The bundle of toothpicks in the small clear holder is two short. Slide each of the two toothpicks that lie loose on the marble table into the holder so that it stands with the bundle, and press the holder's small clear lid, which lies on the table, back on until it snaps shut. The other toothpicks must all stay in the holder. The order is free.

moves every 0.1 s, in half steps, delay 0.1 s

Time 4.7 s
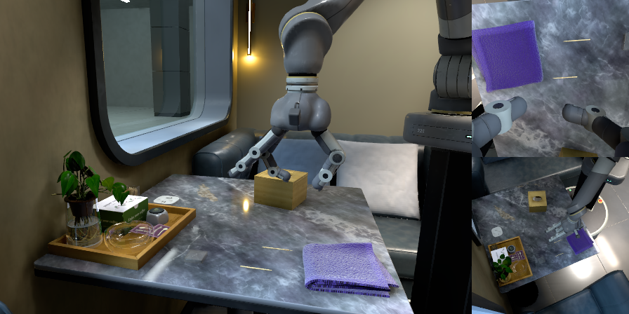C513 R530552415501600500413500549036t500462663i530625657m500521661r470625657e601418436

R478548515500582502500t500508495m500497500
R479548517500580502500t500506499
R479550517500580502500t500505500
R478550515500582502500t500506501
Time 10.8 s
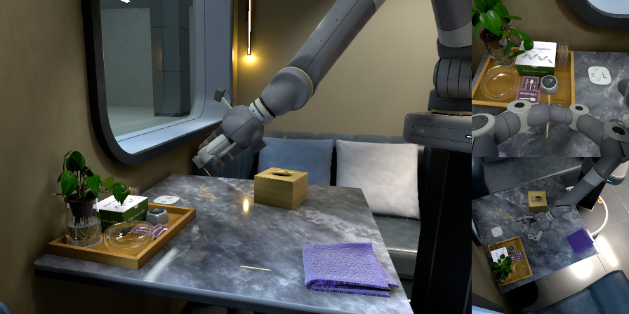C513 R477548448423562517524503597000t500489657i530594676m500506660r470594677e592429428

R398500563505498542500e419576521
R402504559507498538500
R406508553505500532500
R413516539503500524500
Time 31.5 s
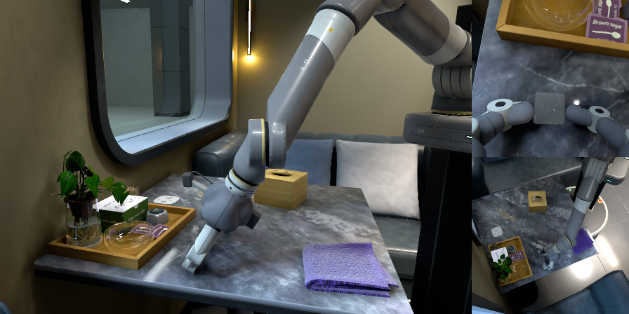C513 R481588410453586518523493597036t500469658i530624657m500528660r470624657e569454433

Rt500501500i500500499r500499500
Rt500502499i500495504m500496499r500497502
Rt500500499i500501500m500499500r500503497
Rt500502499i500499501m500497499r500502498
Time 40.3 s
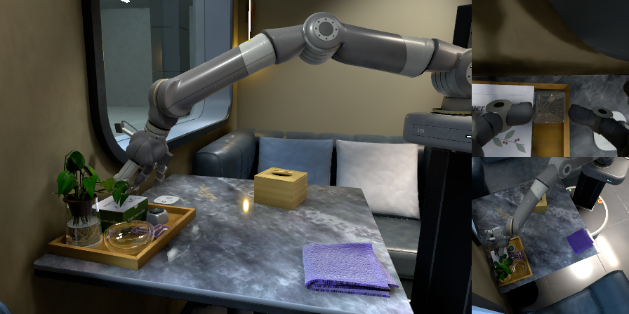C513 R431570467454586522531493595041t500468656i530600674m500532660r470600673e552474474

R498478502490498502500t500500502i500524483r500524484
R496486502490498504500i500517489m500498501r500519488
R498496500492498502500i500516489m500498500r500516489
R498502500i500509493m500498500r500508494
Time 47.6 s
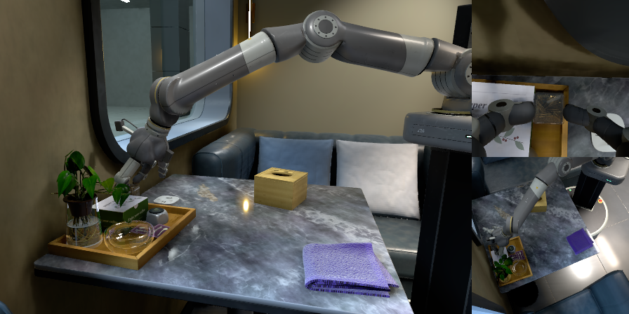C513 R431570468454586520528493596032t500470658i530616665m500525660r470618662e552474476

R500496500i500495504r500492506
R500492500i500497502m500493498r500492505
R500490500r500492505
R500492500t500504499i500499500m500494498r500492505
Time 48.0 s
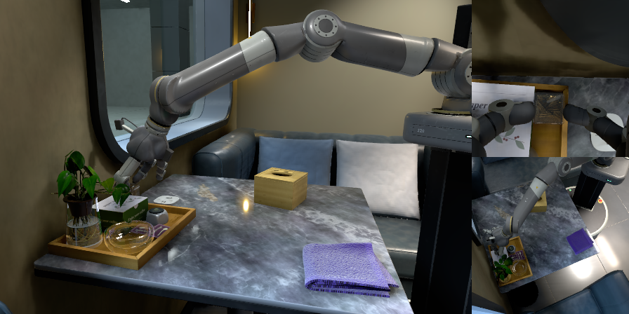C513 R431569468454586520528493596031t500470658i530607671m500525660r470609668e552473476

Ri500501499r500493504
R500498500t500503499i500504497m500495498r500494504
Ri500507495m500496498r500496503
Rt500502499i500509494m500497499r500501500
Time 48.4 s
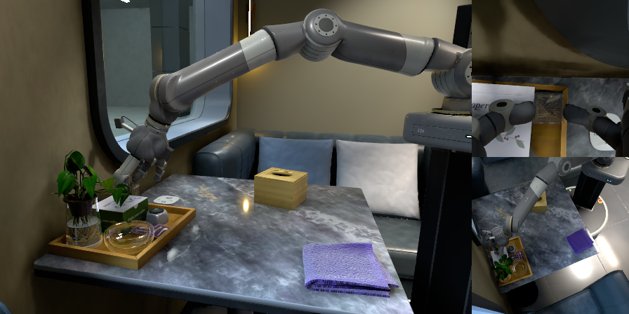C513 R431568468454586520528493596031t500470658i530604673m500525660r470602673e552473476

Ri500511492r500505497
R502496500i500511492m500498499r500508495
R502488502i500510493r500509495
R502480504502500502500t500501500i500510493r500508495
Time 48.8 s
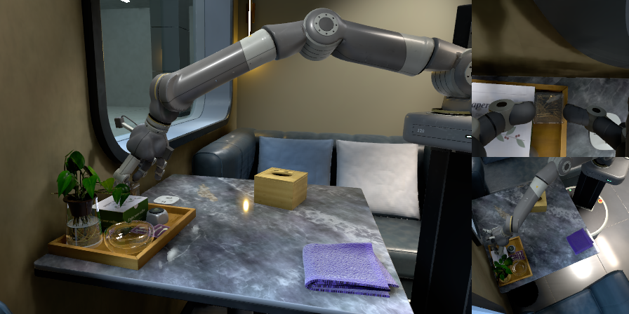C513 R431567468453586520528493596031t500470658i530611668m500525660r470609669e553472476

R506476502506500502500r500505496
R510474500512500506500i500505496r500503497
R516474500518500509500t500502499e519450463
R522476501524500513500
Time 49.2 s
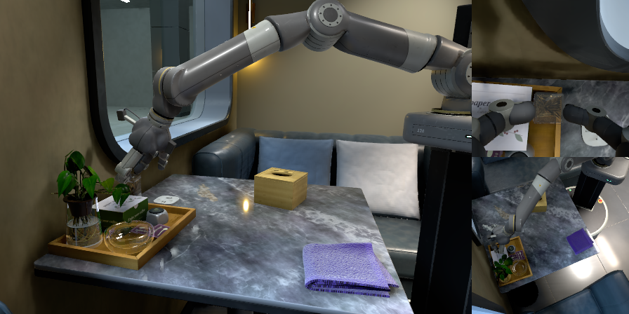C513 R433562468450582527528486595031t500470658i530619662m500525660r470614665e555464472

R524478501531500517500m500497499r500501500
R524482501533500517500i500499500r500500501
R522484501535500517500i500499501r500499501
R522486503535502519500i500499501r500498502
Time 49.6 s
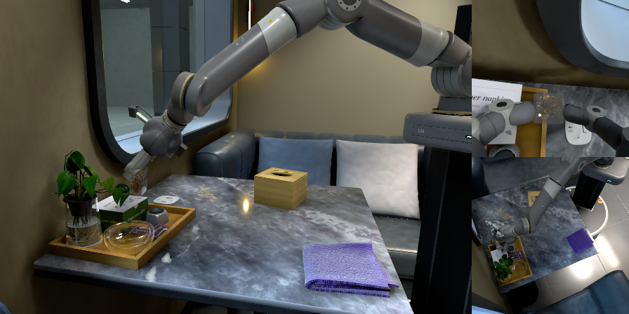C513 R438557469440567544530468590031t500470658i530618662m500525660r470615665e560456456

R520490503535502519500i500496503
R518494501535500519500i500499501
R516496502535500519500r500503498
R514496500535502519500i500500499r500504497
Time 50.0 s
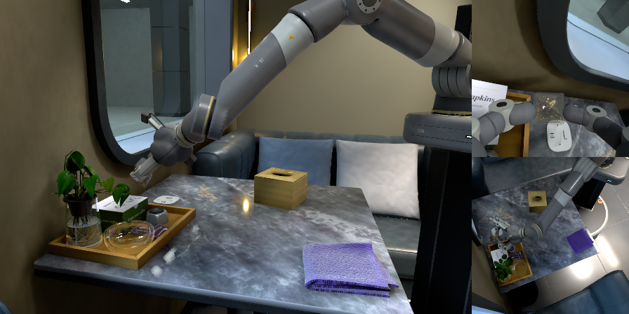C513 R442555470432544558536452580031t500470658i530618663m500525660r470615665e563460440

R512498500535502519500i500501499
R508500500533500517500i500500499
R506500500528500515500i500497502
R504502500522500513500
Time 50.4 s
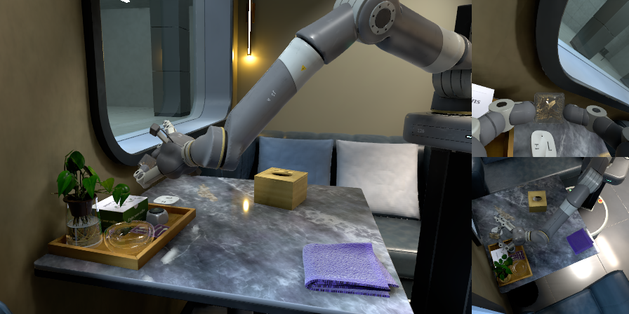C513 R444554470427521566543440567031t500470658i530616664m500525660r470618663e564470430

R502502500516500510500
R502502500510500506500
hold
hold
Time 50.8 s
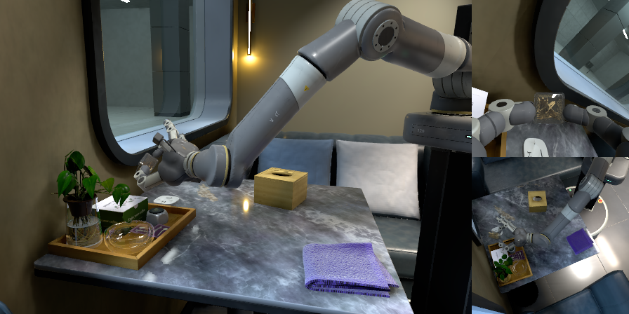C513 R444554470427512567546437562031t500470658i530614666m500525660r470618663e565476427

hold
hold
hold
hold
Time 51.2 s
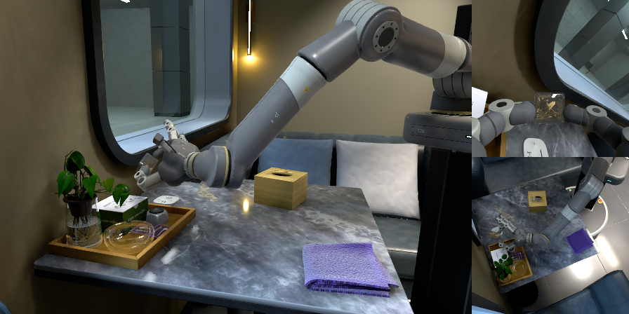C513 R444554470427512567546437562031t500470658i530614666m500525660r470618663e564476427

hold
hold
hold
hold
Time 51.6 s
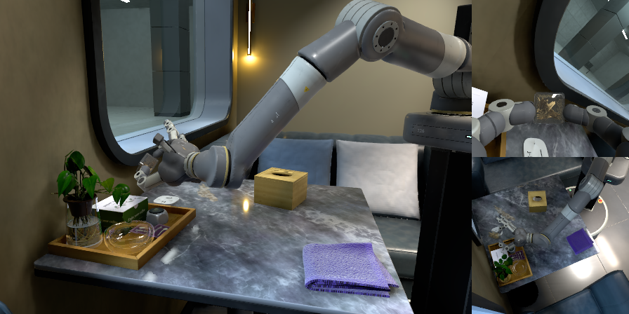C513 R444554470427512567546437562031t500470658i530614666m500525660r470618663e564476427

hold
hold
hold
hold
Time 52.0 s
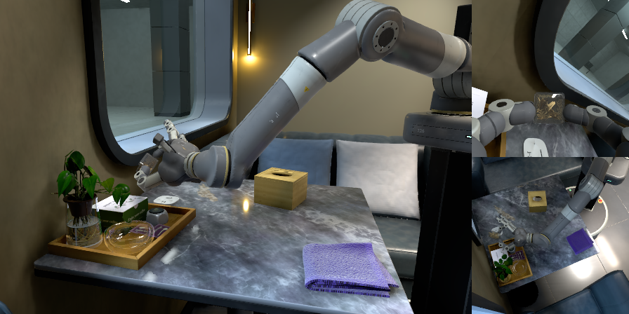C513 R444554470427512567546437562031t500470658i530614666m500525660r470618663e564476427

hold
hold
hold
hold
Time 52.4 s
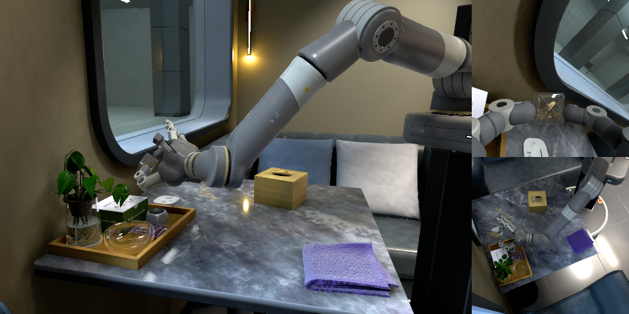C513 R444554470427512567546437562031t500470658i530614666m500525660r470618663e564476427

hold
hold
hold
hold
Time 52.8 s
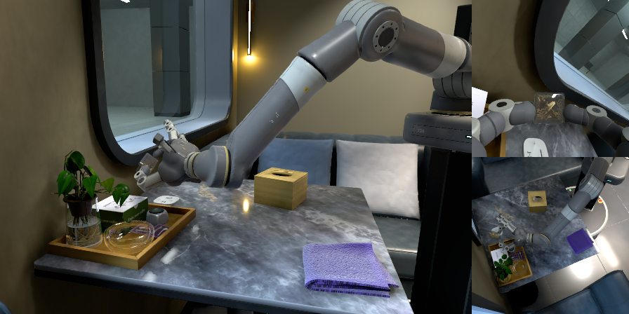C513 R444554470427512567546437562031t500470658i530614666m500525660r470618663e564476427

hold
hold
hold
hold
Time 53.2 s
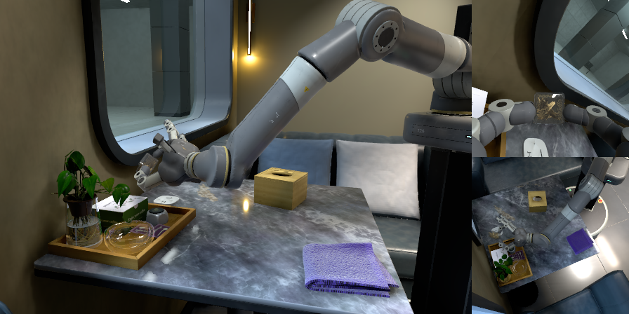C513 R444554470427512567546437562031t500470658i530614666m500525660r470618663e564476427

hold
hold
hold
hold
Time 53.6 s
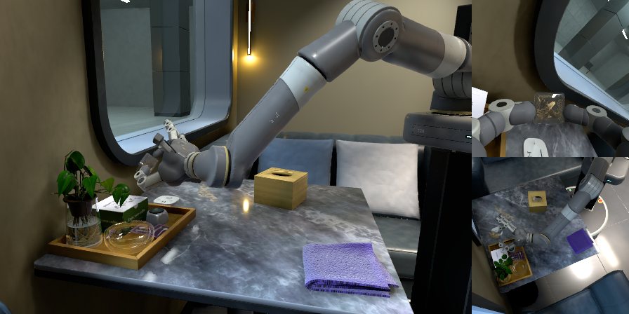C513 R444554470427512567546437562031t500470658i530614666m500525660r470618663e564476427

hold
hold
R500498502496504492500
R498498502493508482500
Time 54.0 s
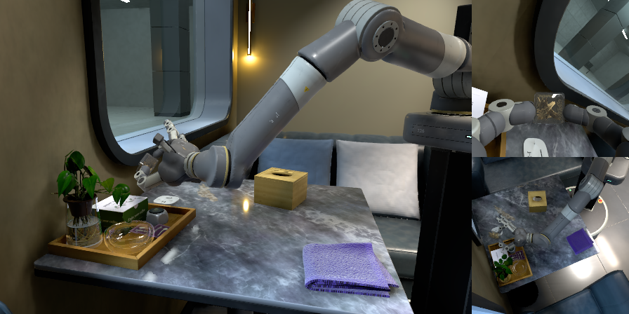C513 R444554470428514568546436562031t500470658i530614666m500525660r470618663e564475428

R498494504489510476500
R498496504487510470500
R496492504485510468500
R494494506483512469500
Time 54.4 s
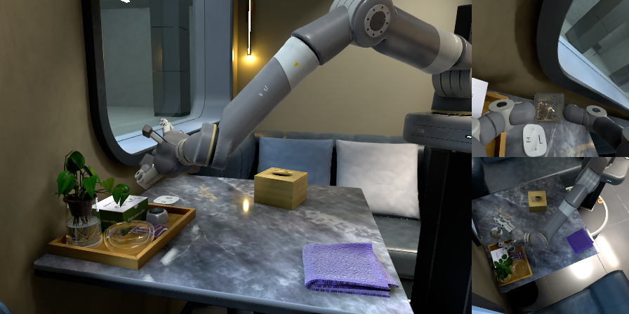C513 R444553471438534571537433564031t500470658i530614666m500525660r470618663e562468437

R492494506481512469500
R492498504479510471500
R490500502477508473500t500502500i500501500
R486504500473508475500
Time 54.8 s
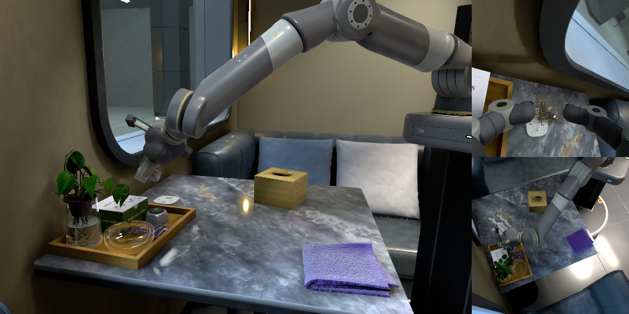C513 R442553472454557568527436572031t500470658i530614665m500525660r470618663e558467448

R484506500469506481500
R482508499468504489500i500503498r500501499
R482512495464502499500i500504496m500498499
R480516493464500505500i500504496r500502498
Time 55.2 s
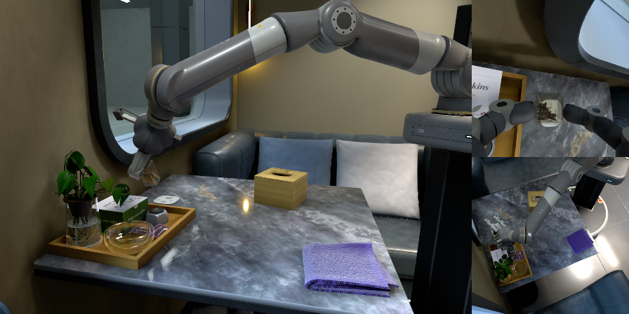C513 R439556471462576553525453585031t500470659i530617664m500525660r470617663e555470458

R478516495464500507500t500501499i500504497e498490556
R480522495464500509500i500506495r500504496e496492556
R482524497466498509500r500505496e500490552
R486524494470498509500
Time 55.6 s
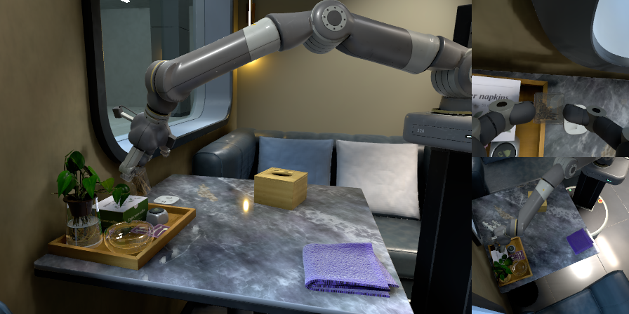C513 R434561469458585532527478594031t500470658i530618663m500525660r470617664e554469469

R488522494476500509500t500502499
R492524496482500507500r500502498
R494524498i500502498
R498520498496500502500r500499500
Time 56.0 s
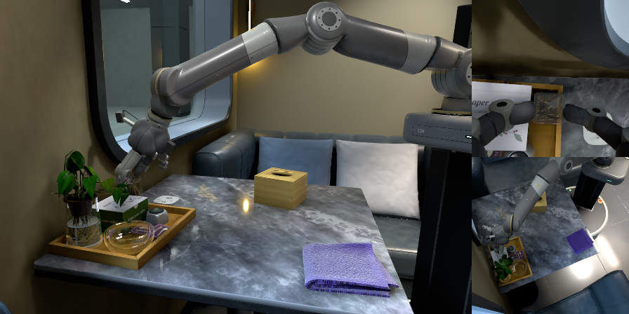C513 R432566468454586521527491596031t500470658i530618663m500525660r470620661e553470475

R500512498496500500500r500497502
Rm500497499r500496503
hold
Ri500504497r500497502
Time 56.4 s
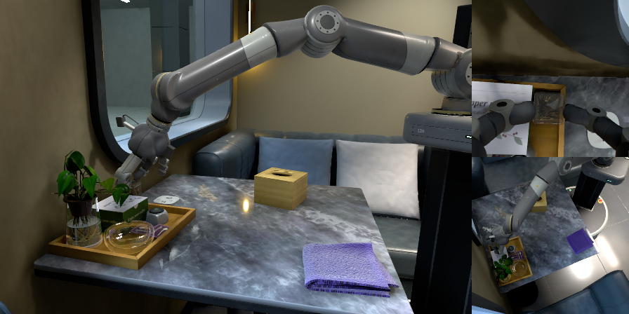C513 R432567468454587520528493596031t500470658i530616665m500525660r470617663e553471475

hold
hold
hold
hold
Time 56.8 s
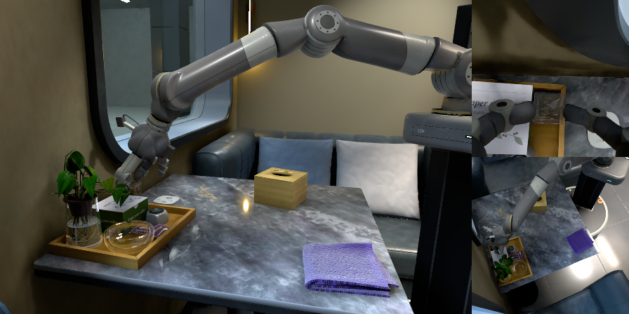C513 R432567468454587520527493596031t500470658i530619662m500525660r470615664e553471475

hold
R500502500502500506500
R500504500504500510500
R502506498504500510500
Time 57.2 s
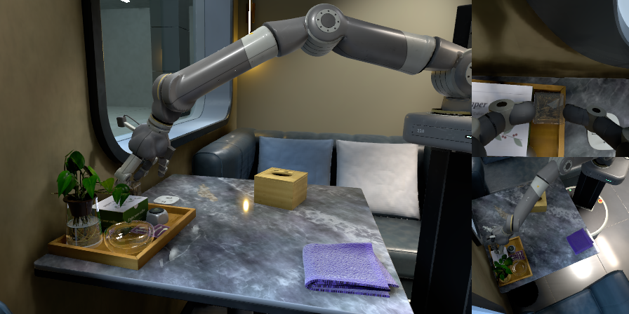C513 R431568468451584521528493596031t500470658i530619662m500525660r470615664e553469474

R502508500502500510500
R500510500
R500508500
R500506500
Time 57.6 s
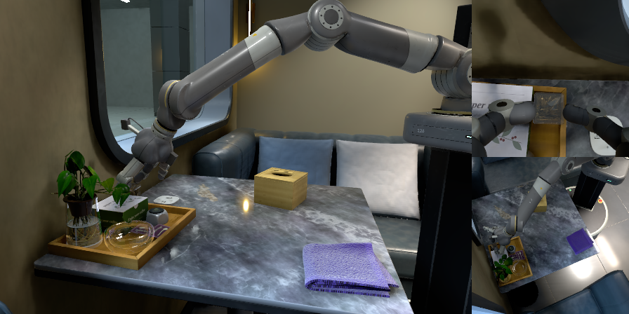C513 R431570468447582522528493596031t500470658i530619662m500525660r470615664e554468472

R500504500
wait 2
R500502500i500499501r500499501
R500500500
Rt500501500i500499500m500499500
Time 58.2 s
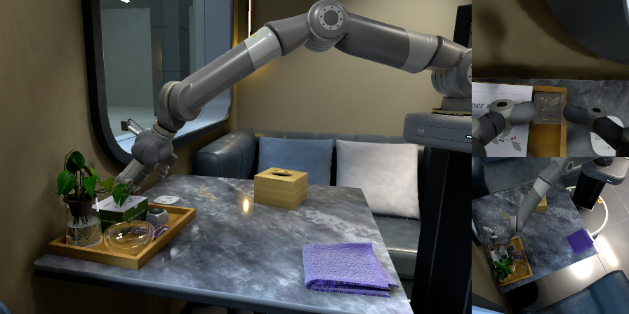C513 R431570468447582522528493596031t500470658i530619662m500525660r470615665e554468472

Rt500499500i500501500m500501500r500500499
Rt500497500m500502500r500501499
Rt500496500i500500501m500504500
Rt500495500i500500501m500505500
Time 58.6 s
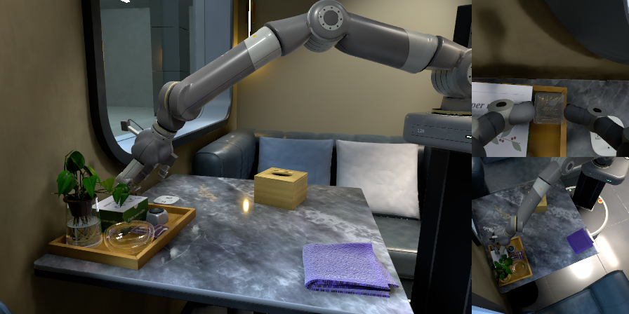C513 R431570468447582522528493596035t500468658i530619662m500527660r470615664e554468472

R500498500500500502500t500494500i500503498m500507500r500505497
Rt500496500i500505496r500507495
R502500500i500505495r500506495
Ri500503497r500504496
